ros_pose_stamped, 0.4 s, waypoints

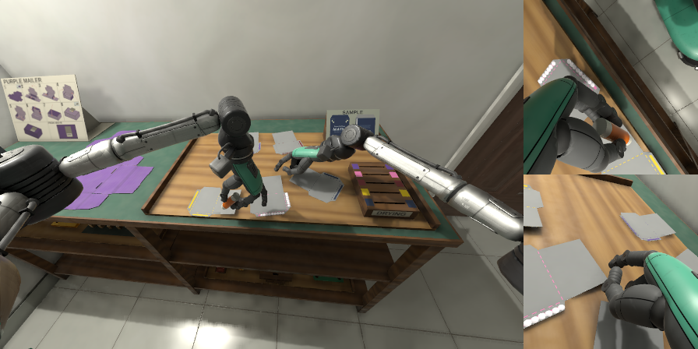R 621 92 789, -17 25 -95, 50 85 13, 0, tips 33 78 95, 29 110 122, 5 40 64, -10 38 59, -22 37 55. L 449 219 844, -12 62 -78, -15 76 63, 12, tips 15 -31 124, 21 -59 126, 4 -58 125, -16 -136 106, -15 -27 76. Base. Head 18 29. Camera 190 28 1204, 69 27 -67, 30 -95 -7
right_pose: {position: {x: 0.6213, y: 0.0916, z: 0.7891}, orientation: {x: -0.252, y: -0.956, z: -0.100, w: 0.113}}
right_gripper: {position: 0.0000}
right_thumb: {thumb_x: 0.0326, thumb_y: 0.0778, thumb_z: 0.0946}
right_index: {index_x: 0.0288, index_y: 0.1096, index_z: 0.1217}
right_middle: {middle_x: 0.0052, middle_y: 0.0401, middle_z: 0.0640}
right_ring: {ring_x: -0.0096, ring_y: 0.0379, ring_z: 0.0588}
right_little: {little_x: -0.0217, little_y: 0.0372, little_z: 0.0548}
left_pose: {position: {x: 0.4488, y: 0.2191, z: 0.8440}, orientation: {x: 0.091, y: -0.938, z: -0.333, w: 0.034}}
left_gripper: {position: 0.0118}
left_thumb: {thumb_x: 0.0155, thumb_y: -0.0315, thumb_z: 0.1238}
left_index: {index_x: 0.0214, index_y: -0.0590, index_z: 0.1265}
left_middle: {middle_x: 0.0043, middle_y: -0.0576, middle_z: 0.1250}
left_ring: {ring_x: -0.0160, ring_y: -0.1358, ring_z: 0.1060}
left_little: {little_x: -0.0154, little_y: -0.0271, little_z: 0.0759}
base: {forward: 0.0000, left: 0.0000, turn_left: 0.000}
head: {pan: 0.315, tilt: 0.511}

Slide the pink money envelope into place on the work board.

right_pose: {position: {x: 0.6290, y: 0.0990, z: 0.7839}, orientation: {x: -0.243, y: -0.958, z: -0.103, w: 0.115}}
right_thumb: {thumb_x: 0.0325, thumb_y: 0.0777, thumb_z: 0.0947}
right_index: {index_x: 0.0287, index_y: 0.1093, index_z: 0.1217}
right_middle: {middle_x: 0.0052, middle_y: 0.0397, middle_z: 0.0640}
right_ring: {ring_x: -0.0097, ring_y: 0.0380, ring_z: 0.0587}
right_little: {little_x: -0.0221, little_y: 0.0368, little_z: 0.0555}
left_pose: {position: {x: 0.4474, y: 0.2217, z: 0.8440}, orientation: {x: 0.091, y: -0.932, z: -0.349, w: 0.035}}
left_gripper: {position: 0.0000}
left_thumb: {thumb_x: 0.0169, thumb_y: -0.0438, thumb_z: 0.1205}
left_index: {index_x: 0.0206, index_y: -0.0507, index_z: 0.1239}
left_middle: {middle_x: 0.0041, middle_y: -0.0529, middle_z: 0.1233}
left_ring: {ring_x: -0.0160, ring_y: -0.1355, ring_z: 0.1064}
left_little: {little_x: -0.0153, little_y: -0.0271, little_z: 0.0758}
base: {forward: 0.0000, left: 0.0001, turn_left: 0.000}
